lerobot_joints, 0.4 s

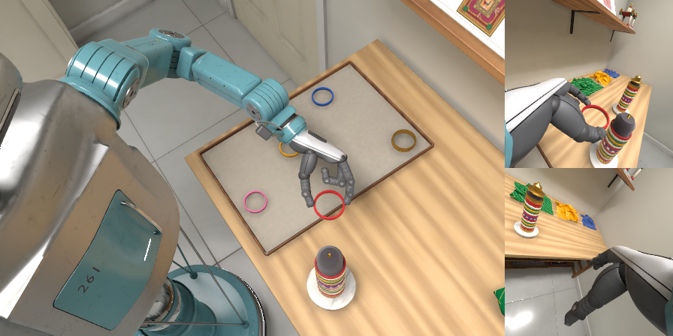R joints 42 48 -26 103 49 -81 20, 526 -316 306, 0 0 -100, 99 15 0, 96, tips 15 -12 123, 21 106 124, 4 106 125. L joints -23 45 11 129 51 -39 59, 401 271 258, 31 -73 -60, -92 -39 0, 35, tips 17 -13 124, 16 -81 125, 7 -44 66. Torso joints 437. Base. Camera 536 -84 1119, -31 38 -87, 91 38 -15
{"right_j1.pos": 42.4, "right_j2.pos": 47.7, "right_j3.pos": -26.0, "right_j4.pos": 103.4, "right_j5.pos": 48.5, "right_j6.pos": -81.3, "right_j7.pos": 19.6, "right_grip.pos": 100, "right_thumb_x.pos": 15.0, "right_thumb_y.pos": -12.0, "right_thumb_z.pos": 123.1, "right_index_x.pos": 21.2, "right_index_y.pos": 105.6, "right_index_z.pos": 124.3, "right_middle_x.pos": 4.0, "right_middle_y.pos": 106.3, "right_middle_z.pos": 125.3, "left_j1.pos": -22.5, "left_j2.pos": 44.9, "left_j3.pos": 11.1, "left_j4.pos": 128.8, "left_j5.pos": 51.5, "left_j6.pos": -38.9, "left_j7.pos": 59.3, "left_grip.pos": 37, "left_thumb_x.pos": 16.6, "left_thumb_y.pos": -12.6, "left_thumb_z.pos": 124.4, "left_index_x.pos": 15.5, "left_index_y.pos": -81.3, "left_index_z.pos": 125.5, "left_middle_x.pos": 6.6, "left_middle_y.pos": -44.4, "left_middle_z.pos": 65.7, "t1.pos": 437.3, "forward.pos": 0.0, "left.pos": 0.0, "turn_left.pos": 0.0}

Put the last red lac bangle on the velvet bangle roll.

{"right_j1.pos": 42.4, "right_j2.pos": 47.7, "right_j3.pos": -25.9, "right_j4.pos": 103.5, "right_j5.pos": 48.5, "right_j6.pos": -81.3, "right_j7.pos": 19.7, "right_grip.pos": 100, "right_thumb_x.pos": 15.0, "right_thumb_y.pos": -12.0, "right_thumb_z.pos": 123.1, "right_index_x.pos": 21.2, "right_index_y.pos": 105.6, "right_index_z.pos": 124.3, "right_middle_x.pos": 4.0, "right_middle_y.pos": 106.3, "right_middle_z.pos": 125.3, "left_j1.pos": -5.8, "left_j2.pos": 34.5, "left_j3.pos": -3.1, "left_j4.pos": 132.9, "left_j5.pos": 33.7, "left_j6.pos": -53.9, "left_j7.pos": 69.4, "left_grip.pos": 21, "left_thumb_x.pos": 17.1, "left_thumb_y.pos": -18.6, "left_thumb_z.pos": 124.2, "left_index_x.pos": 15.9, "left_index_y.pos": -75.9, "left_index_z.pos": 125.2, "left_middle_x.pos": 6.6, "left_middle_y.pos": -44.5, "left_middle_z.pos": 65.7, "t1.pos": 437.4, "forward.pos": 0.0, "left.pos": 0.0, "turn_left.pos": 0.0}
